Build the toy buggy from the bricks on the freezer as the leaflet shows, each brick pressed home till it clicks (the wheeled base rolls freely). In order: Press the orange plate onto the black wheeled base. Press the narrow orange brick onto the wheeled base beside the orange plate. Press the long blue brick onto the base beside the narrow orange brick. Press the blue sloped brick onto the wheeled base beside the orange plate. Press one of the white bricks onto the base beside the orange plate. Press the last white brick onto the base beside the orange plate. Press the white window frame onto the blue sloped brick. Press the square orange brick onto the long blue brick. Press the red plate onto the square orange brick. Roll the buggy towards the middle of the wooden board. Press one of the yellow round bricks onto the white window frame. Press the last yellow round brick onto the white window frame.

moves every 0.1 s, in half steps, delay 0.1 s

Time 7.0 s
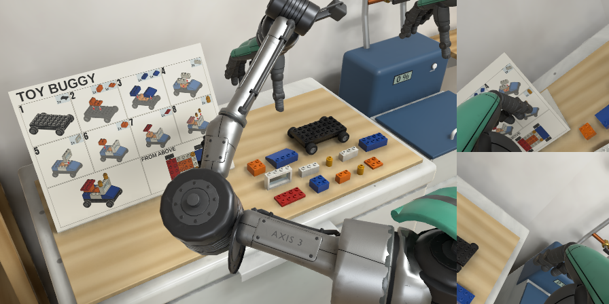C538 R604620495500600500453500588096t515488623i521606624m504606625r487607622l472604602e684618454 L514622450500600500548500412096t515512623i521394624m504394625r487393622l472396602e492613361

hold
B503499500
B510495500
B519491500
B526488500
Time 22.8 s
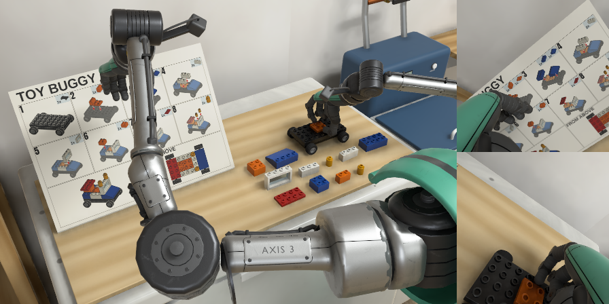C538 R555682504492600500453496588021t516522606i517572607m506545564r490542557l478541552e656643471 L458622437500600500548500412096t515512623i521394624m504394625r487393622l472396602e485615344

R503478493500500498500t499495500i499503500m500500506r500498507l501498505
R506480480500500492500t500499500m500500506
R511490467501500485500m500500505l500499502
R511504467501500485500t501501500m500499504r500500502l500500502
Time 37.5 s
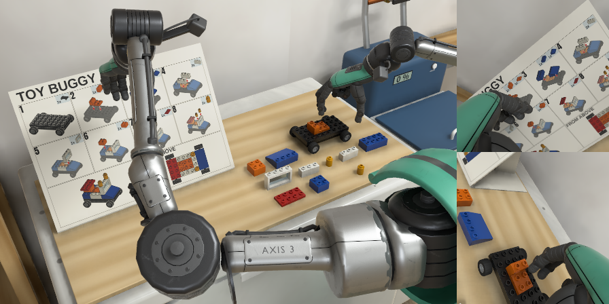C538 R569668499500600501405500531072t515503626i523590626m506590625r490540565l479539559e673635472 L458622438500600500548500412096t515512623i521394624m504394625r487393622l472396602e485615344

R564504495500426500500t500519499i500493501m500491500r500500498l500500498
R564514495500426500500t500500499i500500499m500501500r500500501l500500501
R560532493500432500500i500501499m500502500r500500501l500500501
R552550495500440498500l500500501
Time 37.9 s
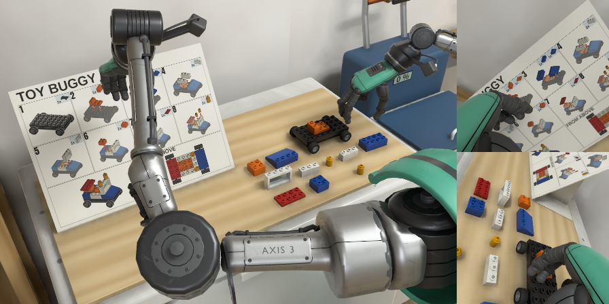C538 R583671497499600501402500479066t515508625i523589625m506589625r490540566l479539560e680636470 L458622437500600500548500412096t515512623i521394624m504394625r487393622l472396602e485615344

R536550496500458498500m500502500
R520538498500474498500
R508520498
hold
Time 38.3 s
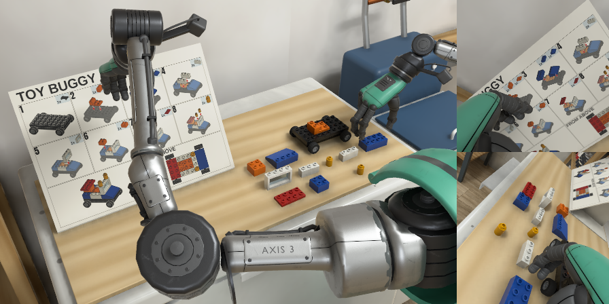C538 R588679497500600500409500458072t515503624i523590625m506590625r490540566l478539560e680638469 L458622438500600500548499412096t515512623i521394624m504394625r487393622l472396602e485615344

R500500500500500500500
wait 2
R502512498
R501526496500498500500
R501530496
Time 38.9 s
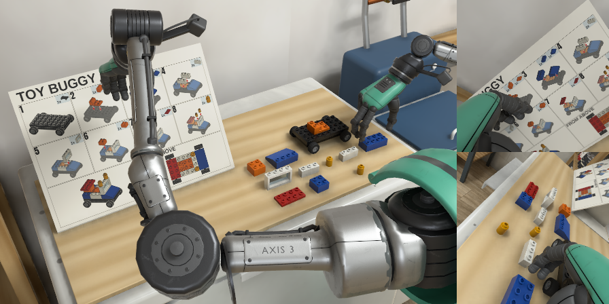C538 R588681497500600500409500457072t515503624i523590625m506591625r490540566l478539560e680639468 L458622437500600500548500412096t515512623i521394624m504394625r487393622l472396602e485615344

R500524498
R500514500
Re502494500
hold
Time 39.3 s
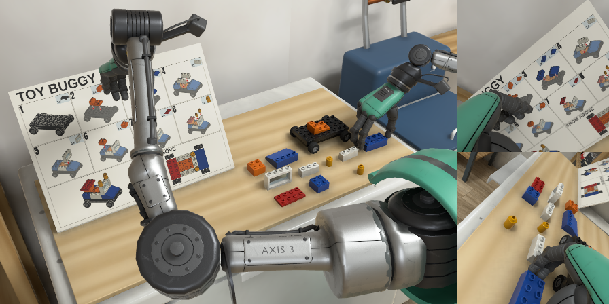C538 R588686496500600500410500457072t515503624i523590625m506591625r490540566l478539560e680640468 L458622438500600500548499412096t515512623i521394624m504394625r487393622l472396602e485615344

hold
Rt500505500i500496500m500497500
Rt500507500i500494500m500495500
Ri500494500m500495500
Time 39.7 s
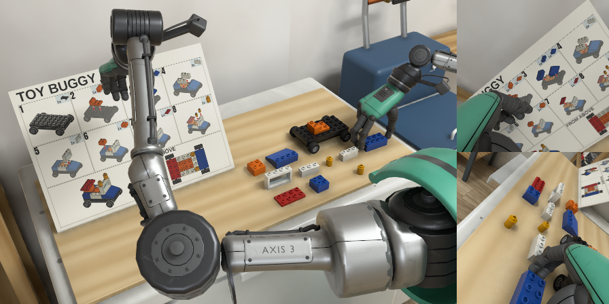C538 R588686496500600500410500457069t515505624i523588625m506589625r490540566l478539560e680640468 L458622437500600500548499412096t515512623i521394624m504394625r487393622l472396602e486615344

Rt500506500i500494500m500495500
Rt500501500i500499500m500495500
Rm500495500
Rt500509500i500496500m500497499r500500499
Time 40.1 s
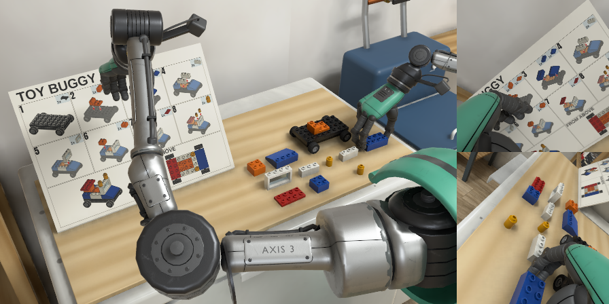C538 R588686496500600500410500457062t515508624i524584625m506584626r490540566l478539560e680639468 L458622437500600500548500412096t515512623i521394624m504394625r487393622l472396602e486615344

Rt501524498i499489500m500492499r500500497l501500498
Rt502537493i499483498m500486496
Rt503538492i499481498m499483496r500500497l501501497
R500496500t503537491i499480497m499481495r500500497
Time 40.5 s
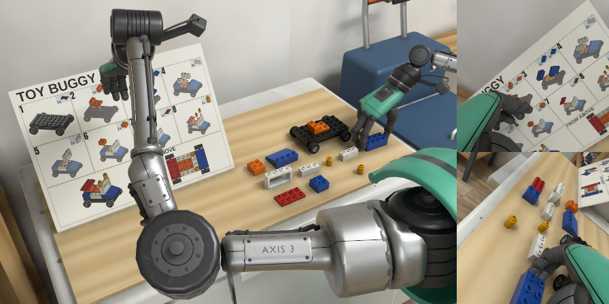C538 R588686496500600500410500457058t515511624i524584625m507584625r490540564l479539557e680639468 L458622437500600500548500412096t515512623i521394624m504394625r487393622l472396602e486615344

R500482500m499481496l501500498
R498462498500502500500r500500497l500500498
R488438501500514500500l500500498
R474426501498530500500
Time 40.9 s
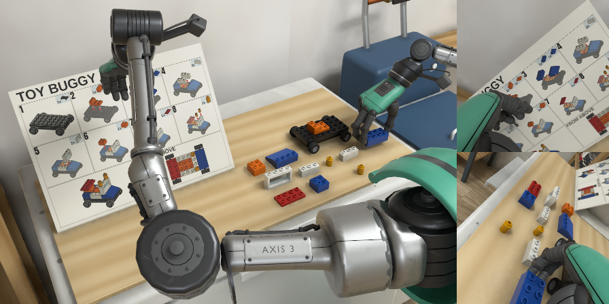C538 R587678496500600500408500460057t515511624i524583625m506584625r490540560l479540555e680637469 L458622438500600500548499412096t515512623i521394624m504394625r487393622l472396602e485615344

R453442502498550500500r500501497l500501498
R437466501500564500500
R429482503500572500500
R427490503500574500500m500482496r500501498l500501498
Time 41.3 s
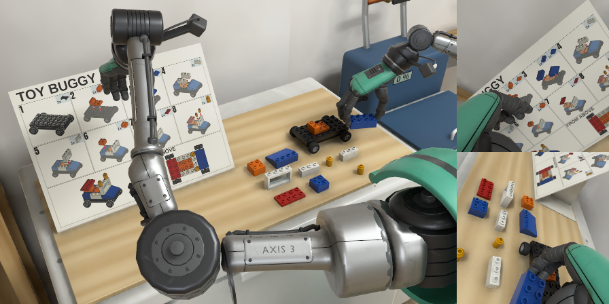C538 R575670497501600500400501503057t515511624i524583625m506584625r490541558l478541553e676635471 L458622437500600500548499412096t515512623i521394624m504394625r487393622l472396602e486615344

R427494503500574500500
R429494503500574500500e438494515
R429494503500574500500r500502499
R429494503502574500500
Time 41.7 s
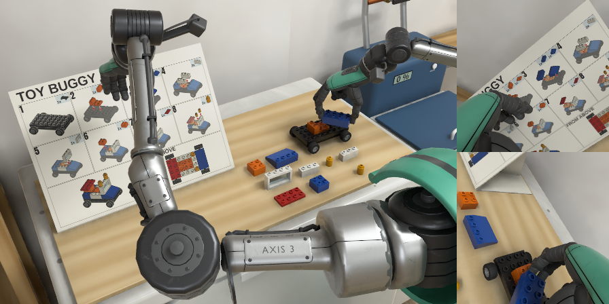C538 R560668498501600499416502554057t515511624i524583625m507584625r490542556l478542551e663634474 L458622437500600500548499412096t515512623i521394624m504394625r487393622l472396602e485615344

R429496503502572500500
R435502504502568500500
R454512504502550500500
R474524501502528498500
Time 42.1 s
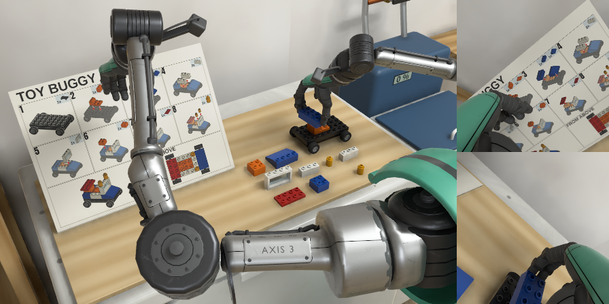C538 R547669499501600500449501586057t515511624i524583625m507584625r490543556l478542551e644635473 L458622437500600500548499412096t515512623i521394624m504394625r487393622l472396602e485615344

R490518502500512498500
R500508500500504500500
hold
hold
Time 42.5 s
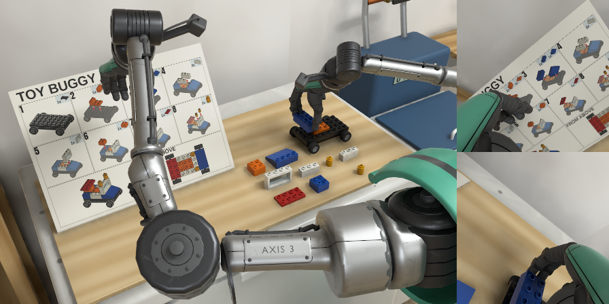C538 R546671499502600500454501589057t515511624i524583625m507584625r490543556l478542551e641635472 L458622438500600500548499412096t515512623i521394624m504394625r487393622l472396602e485615344

R500502498
R498506498500502502500
R498512500
R500514500
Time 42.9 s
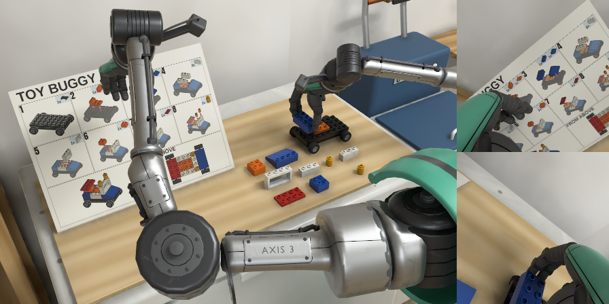C538 R546672499501600500454500589057t515511624i524583625m507584625r490543556l478542551e641636472 L458622437500600500548499412096t515512623i521394624m504394625r487393622l472396602e485615344

R502516500
R502516500
R502514500
R502510502
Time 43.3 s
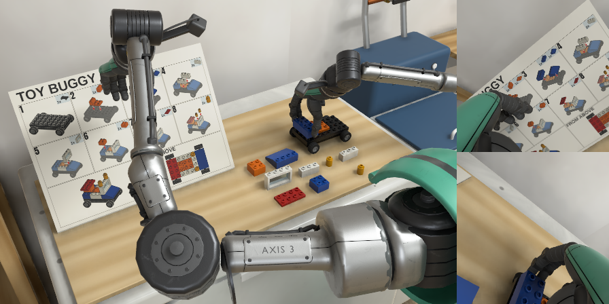C538 R546676499501600500454500589057t515511624i524583625m507584625r490543556l478542551e642638472 L458622437500600500548499412096t515512623i521394624m504394625r487393622l472396602e485615344

R502508502
R500508502
R500506500
R500508500
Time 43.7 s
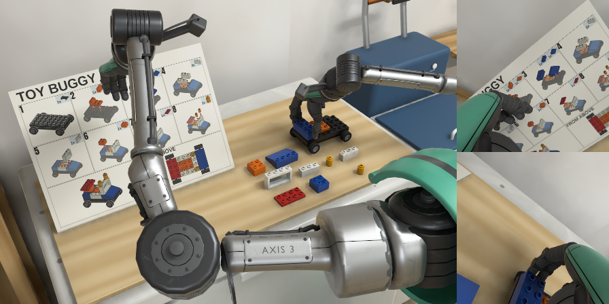C538 R546677499501600500454500589057t515511624i524583625m507584625r490543556l478542551e642638472 L458622437500600500548500412096t515512623i521394624m504394625r487393622l472396602e485615344

R500510500
R502512500
Rt504537491i498480497
hold
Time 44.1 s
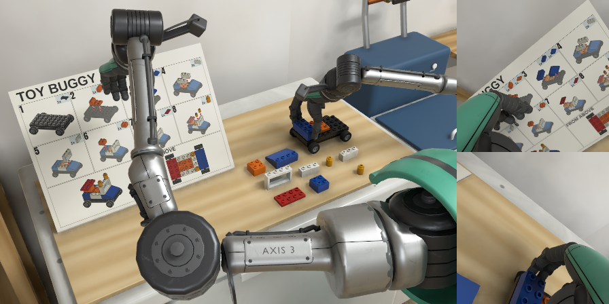C538 R546677499501600501454500589057t515511624i524583625m507584625r490543556l478542551e642639472 L458622437500600500548500412096t515512623i521394624m504394625r487393622l472396602e485615344

R500512500
Re500496502
hold
hold
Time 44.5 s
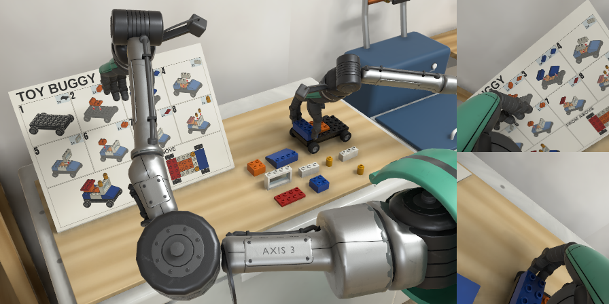C538 R546677499501600501454500589057t515511624i524583625m507584625r490543556l478542551e642638472 L458622437500600500548500412096t515512623i521394624m504394625r487393622l472396602e485615344

R502506502t503529495i499485499m499487498
R502500502t501510500i499495500m500495500
Rt500499500i500501500m500501500
Rt500499500i500501500m500501500
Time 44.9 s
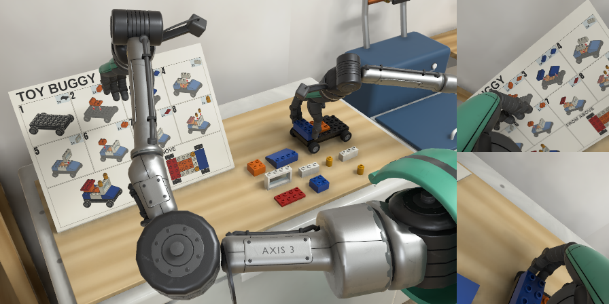C538 R546677499501600500454500589060t515509625i524584625m507584625r490543556l478542551e642637472 L458622437500600500548499412096t515512623i521394624m504394625r487393622l472396602e485615344

Rt500499500i500502500m500502500
R500498500t500499500i500502500m500502500
R500482500t500494500i500505500m500506500r500499501l500499501
R503466495t500492500i500507500m500508500r500499502l500500503
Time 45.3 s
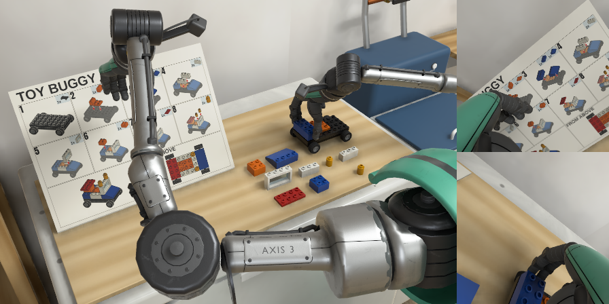C538 R546676499501600500454500589065t515507624i524587625m507587625r490543556l478542551e642637472 L458622437500600500548500412096t515512623i521394624m504394625r487393622l472396602e485615344

R513466475500500498500t500495500i500505500m500505500r500498506l501498505
R525478456498498498500i500501500m499500500r500499504l501499503
R527492453t500501500r500497504l501498505
R521502465m500498500r500498503
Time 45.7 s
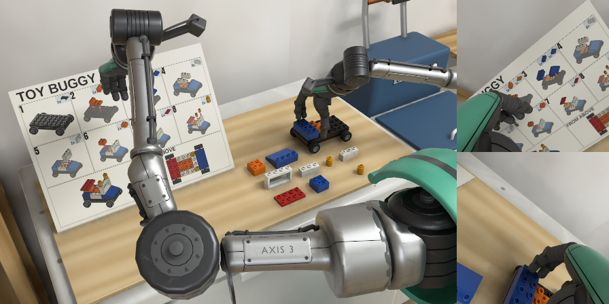C538 R550671492501600500454501589074t515502624i524591625m506591625r490541561l478540556e645637473 L458622437500600500548500412096t515512623i521394624m504394625r487393622l472396602e485615344

R510508481500500498500t500501500r500499503l500499504
R503510493r500500502
R500514498r500500502
R500518500r500500502
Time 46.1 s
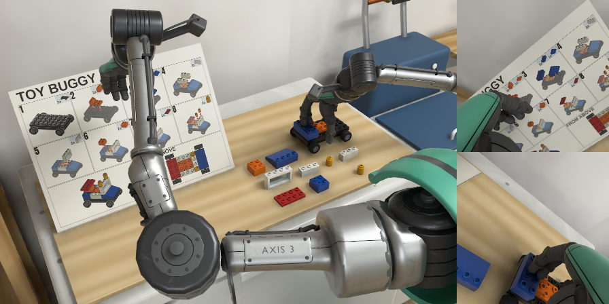C538 R551673490502600500454501589073t515503624i524590625m507590625r490539564l478539560e646638473 L458622437500600500548499412096t515512623i521394624m504394625r487393622l472396602e485615344

R502522502r500501501
R507530503r500501501
R509538504
R509542506e510506498
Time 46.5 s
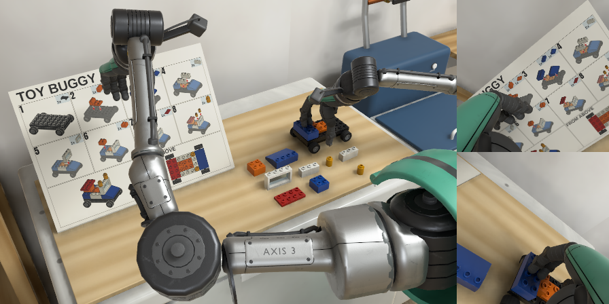C538 R552674490500600502453498588073t515503624i524590625m507591624r490540566l478539560e648639472 L459622437500600500548500412096t515512623i521394624m504394625r487393622l472396602e485615344

R508540507m499500501
R509534506i500502501
R507522505m499502502
R505508505
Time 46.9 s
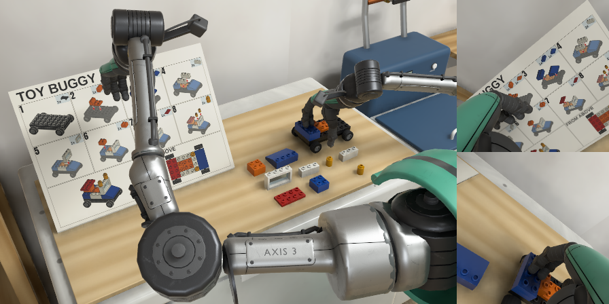C538 R553675490499600503453497588073t515503624i523590625m506591625r490540566l478539560e649639472 L459622437500600500548500412096t515512623i521394624m504394625r487393622l472396602e486615344

R503498505
R503490503
R500480502
R500474500
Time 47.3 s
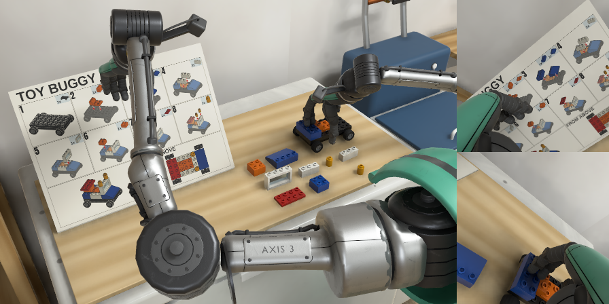C538 R553672491502600500454501589073t515503624i524591626m506591626r490540566l478539560e649637473 L458622438500600500548499412096t515512623i521394624m504394625r487393622l472396602e485615344

R500482498i500500499m501499499
hold
hold
hold
R493490497500486500500
